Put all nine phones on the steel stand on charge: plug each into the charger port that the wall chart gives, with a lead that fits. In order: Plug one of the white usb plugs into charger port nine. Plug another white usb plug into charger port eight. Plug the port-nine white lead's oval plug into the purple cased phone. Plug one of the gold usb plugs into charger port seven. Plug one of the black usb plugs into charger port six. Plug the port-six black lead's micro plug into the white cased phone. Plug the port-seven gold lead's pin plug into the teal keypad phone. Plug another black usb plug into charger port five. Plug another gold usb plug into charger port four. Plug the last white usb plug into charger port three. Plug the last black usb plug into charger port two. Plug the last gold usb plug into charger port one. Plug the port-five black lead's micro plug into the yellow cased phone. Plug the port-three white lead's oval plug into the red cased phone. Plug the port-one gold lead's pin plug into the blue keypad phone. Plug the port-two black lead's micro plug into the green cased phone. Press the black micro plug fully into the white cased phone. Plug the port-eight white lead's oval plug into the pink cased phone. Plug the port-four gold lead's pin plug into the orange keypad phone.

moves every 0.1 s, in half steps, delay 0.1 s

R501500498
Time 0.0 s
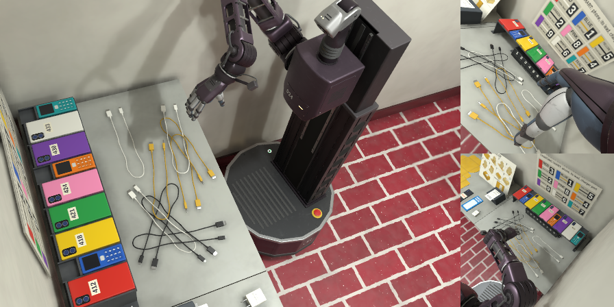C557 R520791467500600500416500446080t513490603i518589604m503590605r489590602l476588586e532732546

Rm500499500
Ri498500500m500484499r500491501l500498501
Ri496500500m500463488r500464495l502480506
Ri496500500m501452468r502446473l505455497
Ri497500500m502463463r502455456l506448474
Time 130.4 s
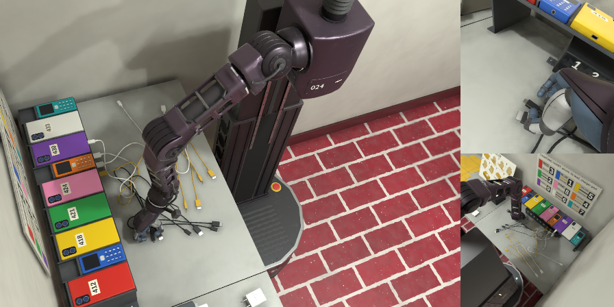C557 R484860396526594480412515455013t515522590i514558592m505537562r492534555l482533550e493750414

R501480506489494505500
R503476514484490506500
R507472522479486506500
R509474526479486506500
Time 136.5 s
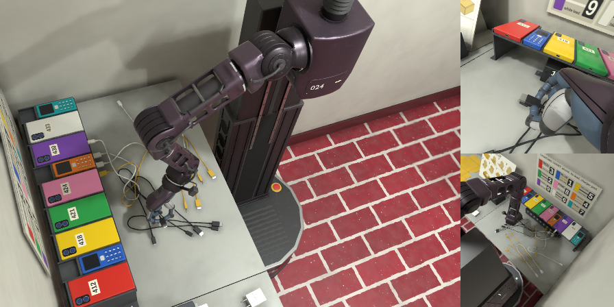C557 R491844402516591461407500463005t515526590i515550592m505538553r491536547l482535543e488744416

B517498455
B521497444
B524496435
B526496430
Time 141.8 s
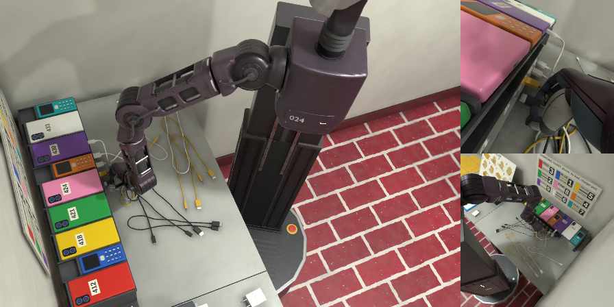C557 R451856439466593492465496594005t515526590i515550592m505538553r491536547l482535543e473754436

R494496496504504496500
R494498496
R494500498
R494500496500502500500
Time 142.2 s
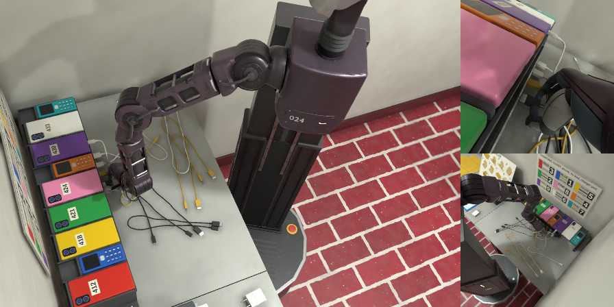C557 R450856438468595495468494595005t515526590i515550592m505538553r491536547l482535543e473753436

R494498496
R492498496500502500500
R492500496500502500500
hold
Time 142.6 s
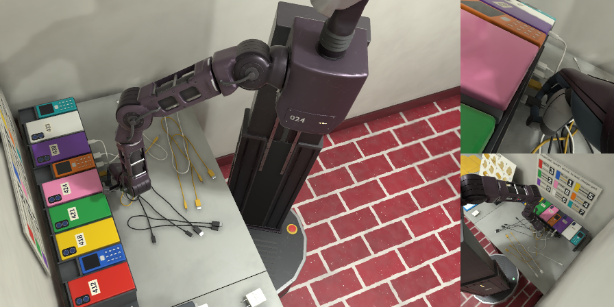C557 R449856438468595495469495595005t514526590i515550592m505538553r491536547l482535543e473753435

R496500498
hold
hold
R494498496t503516492i503484490
R490500495500502500500t503519490i504481487
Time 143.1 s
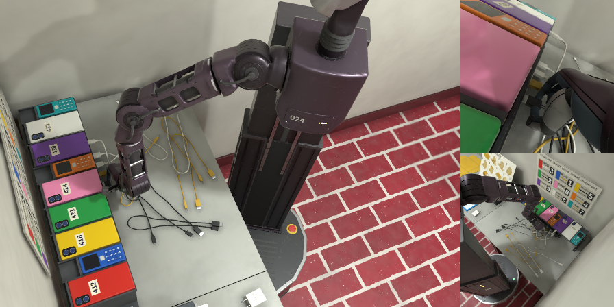C557 R449856438468595495470495595005t514526590i515550592m505538553r491536547l482535543e473754435

R488500493t504519490
R490500493500502502500
R490500493500502502500r500501500
R490500493500502500500
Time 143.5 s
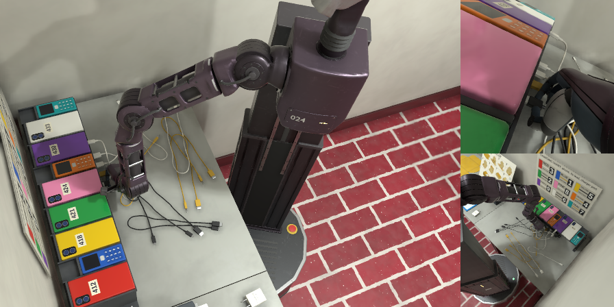C557 R448856437468595496472494596005t512526590i515550592m505538553r491536547l482535543e474754435

hold
hold
R498498498t504515493i503485491
R502498498t502505498i501494497
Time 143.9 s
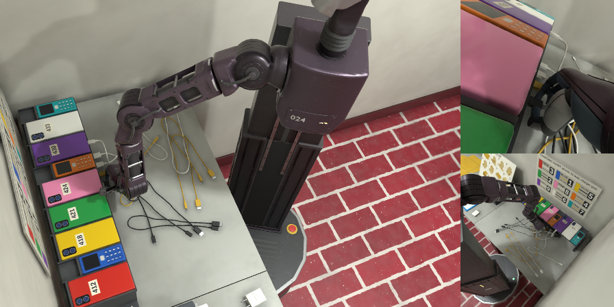C557 R448856437468595497472494596005t512526590i515550592m505538553r491536547l482535543e474754435

R504498498t500499500i500501500
Rt500496500i500503500
R504498496t499495500i500505500
R504500498
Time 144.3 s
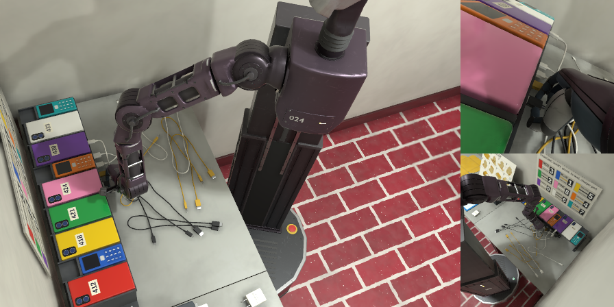C557 R448856437468595496472494596008t512524590i515552593m505538553r491536547l482535543e473754435

R510502505496494504500t500499500
R515504511492490508500t500501500i500502500
R517504515489484511500
R515504515487480513500i499502500
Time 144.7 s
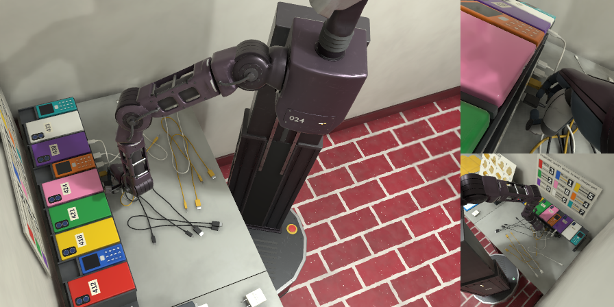C557 R450857438465593491468497595011t512522590i515555592m505538553r491536547l482535543e473754436

R512502509489486509500t501501500i499502500m500499504r500500502l500500502
Rm500499505r500498505
Rl501498504
Rt502500500i500500499m500500504r500500503l500499503
